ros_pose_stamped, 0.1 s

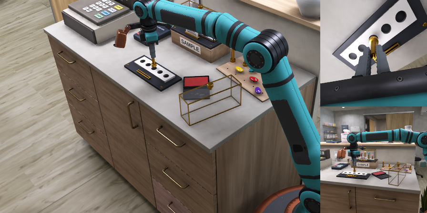R 731 489 957, 0 0 -100, -100 0 0, 11. Base. Camera -875 661 1971, 77 -8 -63, -19 -98 -10
pose: {position: {x: 0.7307, y: 0.4893, z: 0.9569}, orientation: {x: -0.708, y: 0.706, z: 0.000, w: 0.001}}
gripper: {position: 0.0115}
base: {forward: 0.0000, left: 0.0000, turn_left: 0.000}

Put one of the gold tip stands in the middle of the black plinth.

pose: {position: {x: 0.7307, y: 0.4903, z: 0.9391}, orientation: {x: -0.708, y: 0.706, z: 0.000, w: 0.002}}
gripper: {position: 0.0001}
base: {forward: 0.0001, left: 0.0002, turn_left: 0.000}
